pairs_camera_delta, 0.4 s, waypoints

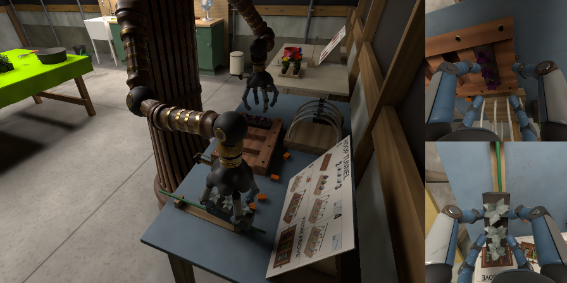R 53 199 720, 4 82 58, 97 -16 16, 71, tips 0 -46 178, 46 1 178, 1 45 178, -45 -1 178. L 249 -188 1214, 13 87 48, -15 -46 88, 99, tips 0 60 179, 59 0 179, 0 -59 179, -59 0 179. Base. Camera 1510, -4 -81 -58

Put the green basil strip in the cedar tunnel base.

R: position x=+34 y=-100 z=+114 rotation rx=+0.4 ry=-3.2 rz=-1.8 grip=-15 thumb thumb_x=+1 thumb_y=+12 thumb_z=-4 index index_x=-19 index_y=-12 index_z=-7 middle middle_x=-12 middle_y=-18 middle_z=-7 ring ring_x=+17 ring_y=+12 ring_z=-7 | L: position x=+82 y=-52 z=+49 rotation rx=-1.7 ry=+24.1 rz=-1.6 grip=-1 thumb thumb_x=+0 thumb_y=+0 thumb_z=+0 index index_x=+0 index_y=+0 index_z=+0 middle middle_x=+0 middle_y=+0 middle_z=+0 | base forward=+0 left=+0 turn_left=+0.0
